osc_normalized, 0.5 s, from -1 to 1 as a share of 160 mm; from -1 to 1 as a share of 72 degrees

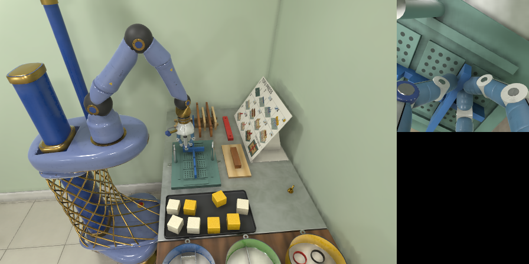R 414 10 54, 2 -9 -100, 3 100 -9, 4, tips 0 -15 146, 7 5 144, -4 5 145. Base. Camera 420 -879 817, 5 80 -60, 100 -8 -2

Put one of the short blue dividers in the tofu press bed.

[0.001, 0.001, -0.065, 0.000, 0.000, 0.000, 1.00, 0.000, 0.000, 0.000, 0.000, 0.000, 0.000, 0.000, 0.000, 0.000, 0.000, 0.000, 0.000]
